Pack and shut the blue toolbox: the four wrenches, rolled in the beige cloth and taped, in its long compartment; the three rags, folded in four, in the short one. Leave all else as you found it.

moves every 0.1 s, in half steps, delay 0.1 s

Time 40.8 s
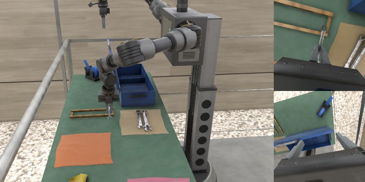C524 R442595731500600500488500599110e491524768 L464684586498599514600501509010e493584531

L604504493
L600504494499502498500e530506471
L590504495e526506474
L578504498e523512479
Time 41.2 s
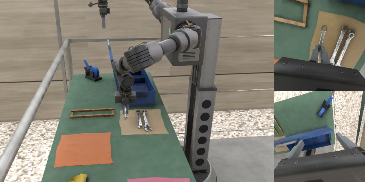C524 R442595731500600500488500599110e491524768 L486685584498599514600501508010e501586523

L562506498e518512483
L543508499e510510491
L529512501
L519518501
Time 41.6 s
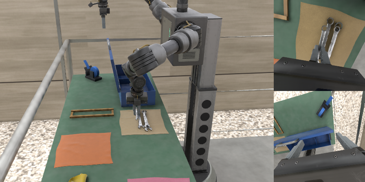C524 R442595731500600500488500599110e491524768 L499686583498599514600501508010e505589519

L511524501
L509526502
L509524502
L506518500
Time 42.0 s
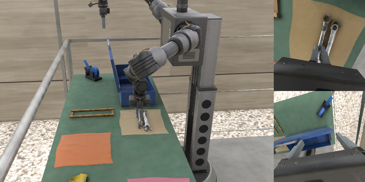C524 R442595731500600500488500599110e491524768 L502691583499599514600500508010e506593519

L502510499
hold
hold
hold
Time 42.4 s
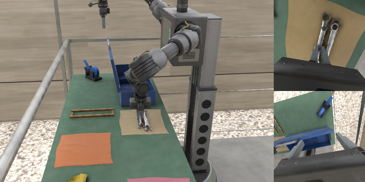C524 R442595731500600500488500599110e491524768 L503694584499599514600500508010e507595519

L500498500500500500505
L500500500500500500514
L500500500500502500503
L501500502500502500506
hold
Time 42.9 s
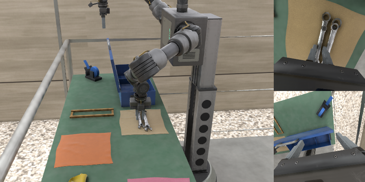C524 R442595731500600500488500599110e491524768 L503694584499599514600500507013e507595519

L500498500
hold
L500498500
L500492500
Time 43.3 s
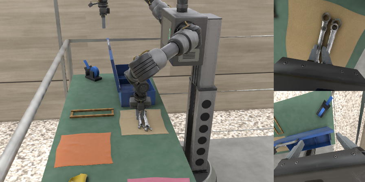C524 R442595731500600500488500599110e491524768 L503693584499599514600500507016e506595519

L499482498
L501468496
L500456492500500500504
L495446483
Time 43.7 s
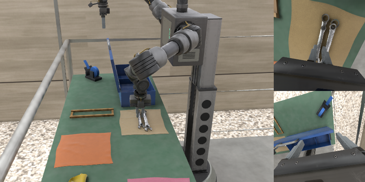C524 R442595731500600500488500599110e491524768 L503688583499599514600500507016e507592519

L490438470500498500513
Re501500502 L481426453e548432462
L474420441500498500506e561430459
L474428443e559444466
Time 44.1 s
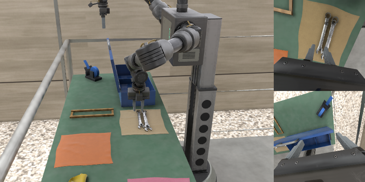C524 R442595731500600500488500599110e491524768 L500673575498599514600501508035e513581513

L480446456e544460478
L487470474e526482487
L494490491e507496496
Le498500501
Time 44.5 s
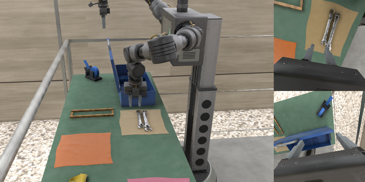C524 R442595731500600500488500599110e491524768 L496664567498599514600501508035e523572507

hold
hold
B499500500
B493500500
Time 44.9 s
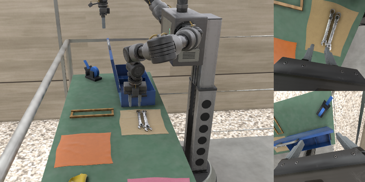C524 R442595731500600500488500599110e491524768 L496664567498599514600501508035e523572508

B480500500
B466500500
B455500501
B446500501
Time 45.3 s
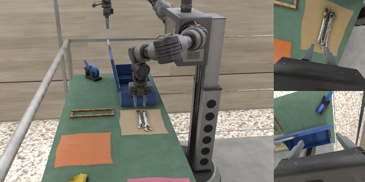C524 R451596732501600500488500599110e499524769 L506664568499599514600500508035e531572509

B441500501
B439500501
L500500500 B442500501
B448500501
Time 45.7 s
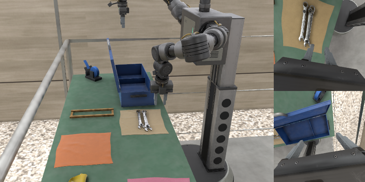C524 R477595735500600500488500599110e523524772 L532664571498599514600501509035e556572511

B457500501
B469500501
B483500500
B495500501
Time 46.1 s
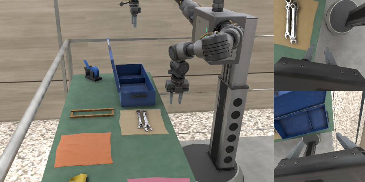C524 R495594737500600500488500599110e541524774 L550663573498599514600501509035e575572513

B500500506
B501500514
B501500523
R507496496 B500500530
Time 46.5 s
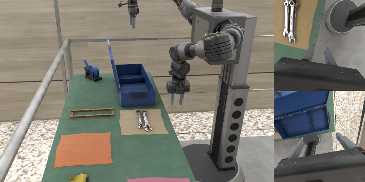C524 R491596733500600500485500599110e541524772 L551664571498599513599500512035e579572513

L503500497502498499500 B500500537
L501500498 B500500544
R496500499 L500500500500500500500 B500500550
R498500499 L500500500 B500500556
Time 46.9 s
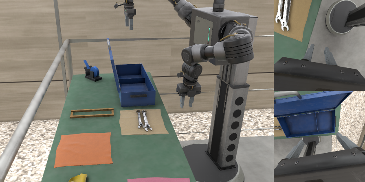C524 R485595716500600500473500596110e529524762 L564664562497599514597500524035e597572508

L502500499 B500500561
B500500567
R501498498 B500500571
B500500576
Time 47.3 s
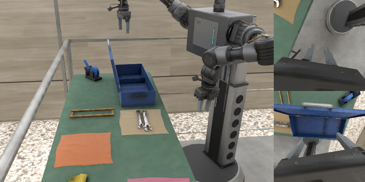C524 R477595688500600500456500590110e513524742 L584664552494599513591500542035e625572505

B500500579
L502500499 B500500581
B500500582
B500500583
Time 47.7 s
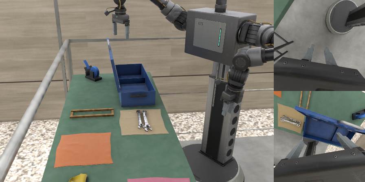C524 R476595651500600500435500576110e498524713 L612664545491599511578500562035e663572509

B500500584
R500500500 B500500584
B500500583
B500500581
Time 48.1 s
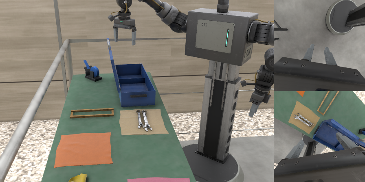C524 R484595613500600500418500558110e490524679 L643664544489599508560500580035e701572522

B500500579
B500500575
B500500573
B500500568
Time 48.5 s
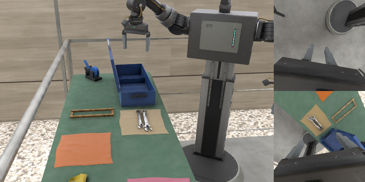C524 R500595581500600500407500537110e491524646 L671664551487599505540500592035e733572544

B500500562
R499500502 B500500557
B500500552
L498500501 B500500545
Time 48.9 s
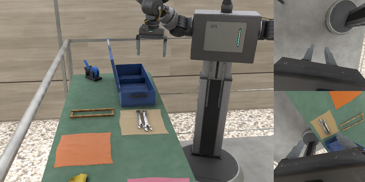C524 R518595559500600500402500519110e497524620 L691664561486599503523500597035e754572566

B500500538
R499500502 B500500531
L498498501 B500500524
B500500516
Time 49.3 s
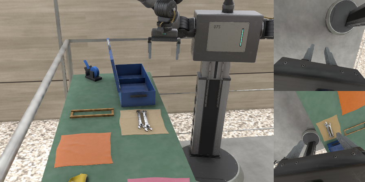C524 R530595548500600500400500509110e503524605 L702664568486599501512500599035e765572581

R496500501 L498498499 B500500508
R496500501 L498500499 B502500502
B510500500
B522500500
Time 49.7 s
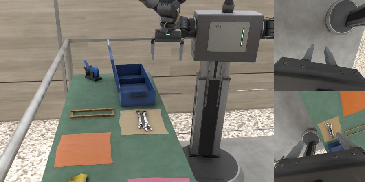C524 R532595546500600500400500506110e505524601 L703664570486599501510501600035e767572585

B533500500
B543500499
B552500499
B559500500
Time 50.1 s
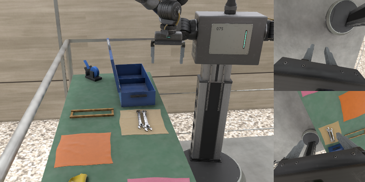C524 R531595530500600500400500506110e504524588 L702664554486599501510501600035e766572572

B562500500
B566500500
B566500500
B565500500
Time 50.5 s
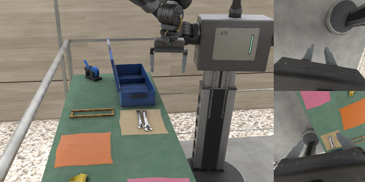C524 R529595503500600500400500506110e502524561 L701664527486599501510500600035e764572546

B561500500
B555500500
B547500500
B538500500
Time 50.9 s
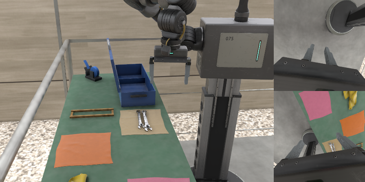C524 R528595476500600500400500506110e501524535 L699664500486599501510500600035e763572519

B528500501
B517500501
B506500499
B501500495
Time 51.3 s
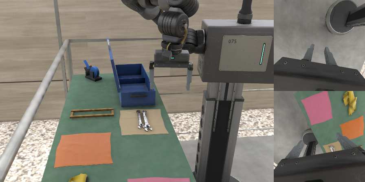C524 R527596466500600501400500506110e500524522 L698664490486599501509500600035e762572507

B500500488
B499500480
R497502497 L497500497 B499500472
R496502499 L497500497 B500500466
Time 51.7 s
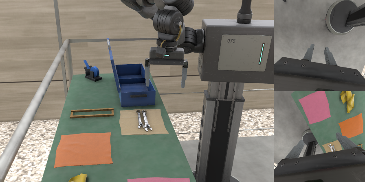C524 R522595471500600500401500511110e498524526 L694664488486599502514500599035e759572502

B500500459
B500500452
B500500446
L498500501 B500500441
